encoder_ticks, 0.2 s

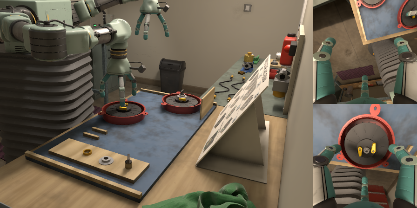R joints 87 42 -88 116 -128 111 -18, 444 -184 91, 0 0 -100, -56 -83 0, 123, tips 0 -69 147, 60 35 147, -60 35 147. L joints 113 26 -91 92 -111 122 -65, 491 109 289, 0 0 -100, 0 -100 0, 142, tips 0 82 147, 71 -41 147, -71 -41 147. Torso joints 367. Base. Camera 767 -1119 452, -18 91 -37, 98 20 3
3039,2531,1043,3368,588,3306,1841,123,0,-69,147,60,35,147,-60,35,147,3336,2345,1017,3095,785,3437,1313,142,0,82,147,71,-41,147,-71,-41,147,367,0,0,2048

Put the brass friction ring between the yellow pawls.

3050,2604,1042,3369,600,3306,1810,106,0,-64,147,51,29,147,-50,29,147,3336,2345,1017,3095,785,3437,1313,142,0,82,147,71,-41,147,-71,-41,147,367,0,0,2048
